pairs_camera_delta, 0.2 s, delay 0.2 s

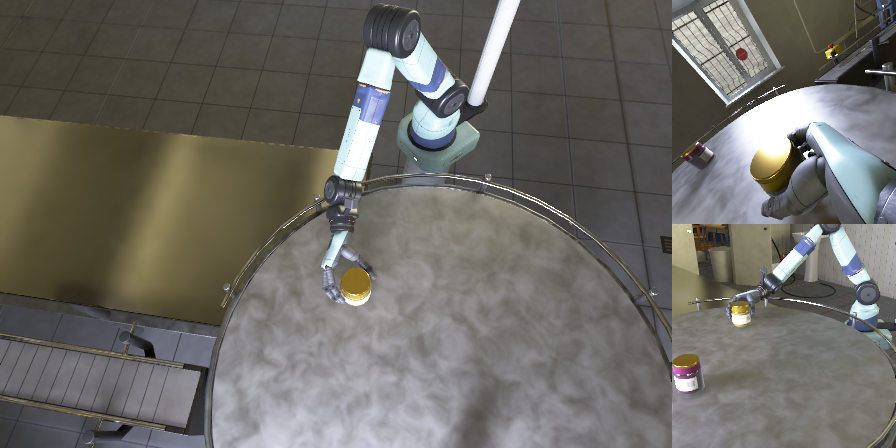R 47 150 1030, 57 82 -1, -80 56 -22, 81, tips 14 -2 124, 21 93 126, 3 94 126, -13 95 122, -27 91 109. Camera 1223, -5 -43 -90

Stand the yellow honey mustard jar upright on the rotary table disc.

position x=-1 y=-2 z=-1 grip=+15 thumb thumb_x=+0 thumb_y=-10 thumb_z=-2 index index_x=+0 index_y=+13 index_z=-1 middle middle_x=+0 middle_y=+12 middle_z=+0 ring ring_x=+0 ring_y=+12 ring_z=+0 little little_x=-1 little_y=+14 little_z=-6
